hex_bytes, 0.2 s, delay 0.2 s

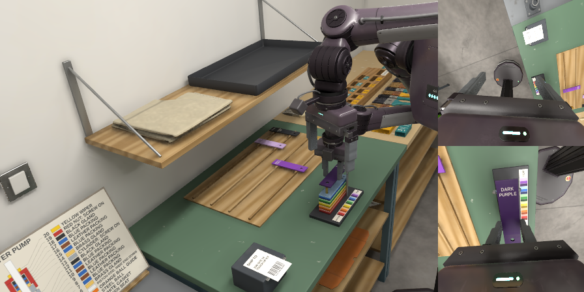R 289 770 1156, 0 100 0, 78 0 -62, 39. L 188 464 776, 0 100 0, -45 0 89, 110. Base. Camera 909, -6 47 88, 99 13 0

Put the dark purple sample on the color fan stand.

8007F6806800800800FC8800800800800800800000800800800
